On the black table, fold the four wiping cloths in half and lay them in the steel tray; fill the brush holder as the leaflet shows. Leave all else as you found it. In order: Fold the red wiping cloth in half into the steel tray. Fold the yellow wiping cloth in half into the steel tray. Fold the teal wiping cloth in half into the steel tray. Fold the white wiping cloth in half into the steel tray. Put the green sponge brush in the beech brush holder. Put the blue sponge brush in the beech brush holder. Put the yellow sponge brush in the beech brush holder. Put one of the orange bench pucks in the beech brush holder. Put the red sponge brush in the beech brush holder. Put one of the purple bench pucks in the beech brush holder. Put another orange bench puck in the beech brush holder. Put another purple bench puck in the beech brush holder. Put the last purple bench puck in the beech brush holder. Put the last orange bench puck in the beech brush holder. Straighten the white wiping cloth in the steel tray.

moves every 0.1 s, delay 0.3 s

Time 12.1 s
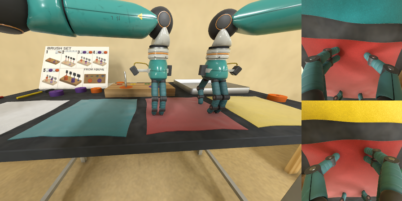C520 R551535331500600498507498400059t500461645i512538646m488537647e608472285 L504534329500600498493502600059t500539645i512463647m488463647e437476301 E500520

Rm500501500
R500503500
hold
Ri500500501 Li500498500
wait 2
R500503500500500500500
R500503500499500499500m500502501 Lt500499501m500498501
Rm500501500 L500504499
hold
R500504500500500500500 L500504499
L500503499m500497500
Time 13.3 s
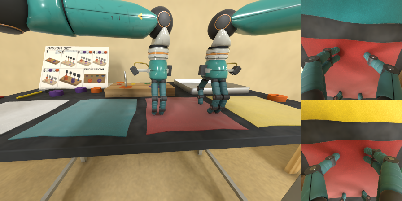C520 R551535331501600497507497400060t500461645i512537647m488538647e607472285 L504533329500600498493502600059t500539646i512462647m488463647e436476301 E500520

Rt500502500i500498500m500499500 Lt500498500i500501500m500501500
Rt500508499i500494499m500494499 L500504500t500492498i500505499m500505499
Rt500514498i500489499m500489499 Lt500487498i500509499m500509499
Rt500516497i500487498m500488498 Lt500485497i500511499m500512498
R501503500t500516497i500484498m500488499 L500503500t500483496i500512498m500516497
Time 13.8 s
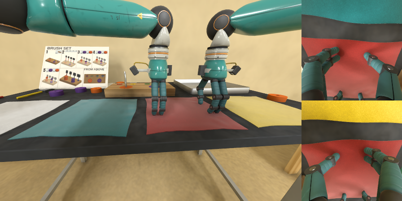C520 R551535331501600497507497400060t500461645i512538647m488538646e607472285 L504533329500600498493502600060t500539646i512462647m488463647e436476301 E500520

Rt500509498 L500503501500500500500t500489498i500509499m500513498
Rt500503500i500489499m500496500 Lt500495499m500508499
R500503501t500496502i500496500m500502501 Lt500503501i500502500m500500501
Rt500490503i500503501m500507501 Lt500510503i500498501m500493502
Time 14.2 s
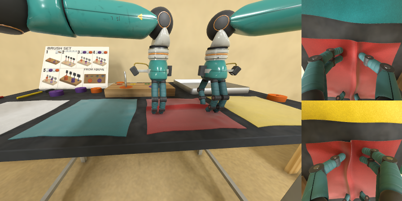C520 R551536331501600497507497400030t500479642i512529645m488524645e607473285 L504534328500600498494502600030t500521642i512472645m488476644e436476301 E500520

Rt500488503i500505502m500509502 Lt500512503i500496501m500491502
Rt500489502i500506501m500509501 Lt500511503i500495502m500491502
Rt500489502i500506501m500508501 Lt500511502m500492501
Rt500490501i500507501m500507501 Lt500510502i500495501m500492501
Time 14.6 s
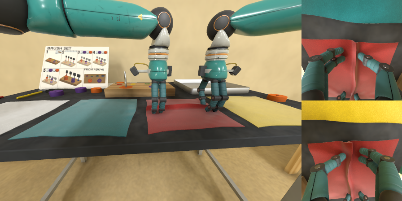C520 R551536331501600497507497400033t500476644i512527645m488525645e607473285 L504534328500600498494502600033t500524644i512472645m488475645e436476301 E500520

Rt500490501m500506501 Lt500510501m500493501
Rt500499501i500501501m500501501 L499504500t500507501i500497501m500497501
Rt500506500i500496500m500497500 Lt500505501m500497501
Rt500513498i500492499m500492499 Lt500496500i500503500m500503500
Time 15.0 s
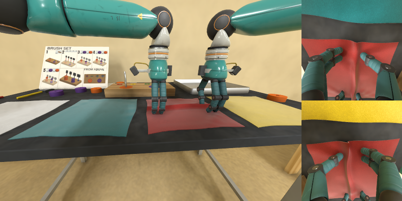C520 R551536331501600497507497400045t500469645i512530646m488531646e608473285 L504534328500600498494502600044t500530645i512470646m488468646e436476301 E500520

Rt500519495i500487497m500487497 L499504501t500489498i500507499m500507499
Rt500514497i500489498m500490498 Lt500484497i500511498m500511498
Rt500505499i500492499m500494499 L500503501t500486497i500510498m500510498
Rt500499501 Lt500490498i500511498m500509499
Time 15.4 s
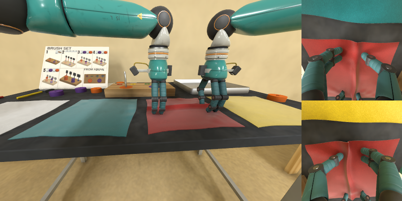C520 R551536331501600497507497400038t500474644i512529646m488529646e608473285 L504534328500600498494502600046t500532645i512470646m488468646e436476301 E500520

Rt500495502i500497500m500502501 L500503502t500496500i500508499
R500503502t500491503i500501501m500505502 Lt500500501i500505500m500502501
Rt500489503i500503501m500506502 L499503501t500502502m500501501
Rt500489502m500506501 Lt500503502i500502501m500500501
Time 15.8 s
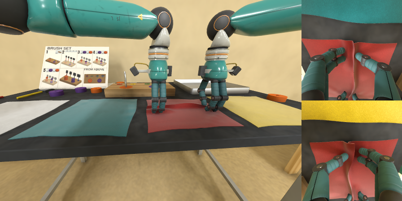C520 R551536331501600497507497400024t500482643i512525645m488521645e607473285 L504534328500600498494502600021t500516642i512478645m488478645e437476301 E500520

Rt500489502i500503501m500506501
Rt500489502m500506501 L499504502
Rt500489502m500505501 Lt500503501
Rt500497502i500501501m500501501 Li500501500
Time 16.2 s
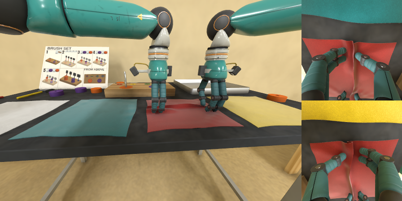C520 R551536331501600497507497400033t500476644i512527646m488525646e607473285 L504534328500600498494502600021t500517644i512479646m488479645e436476301 E500520

Rt500504500i500497500m500497500 L499504502t500505502i500499501m500498501
Rt500510498i500493499m500492499 L499503502t500508502i500496501m500496501
Rt500513497i500490498m500489498 Lt500509502i500495501m500495501
Rt500509497i500492498m500491498 Lt500510502m500495501
Rt500502500i500495499m500493499 Lt500510502i500495501m500495501
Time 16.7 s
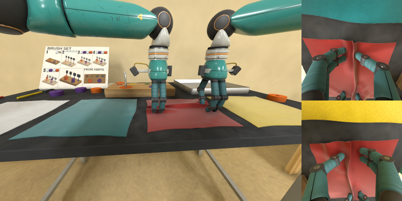C520 R551535331501600498507497400036t500474645i512527646m488527646e608473285 L504534328500600498494502600021t500517644i512479646m488479646e436476301 E500520

Ri500499501m500495500 Lt500510501i500494501m500495501
Rt500496502i500501501m500496500 Lt500510501m500495501
Ri500502501m500497500 Lt500510501i500495501m500495501
Rt500497502 Li500495501m500495501
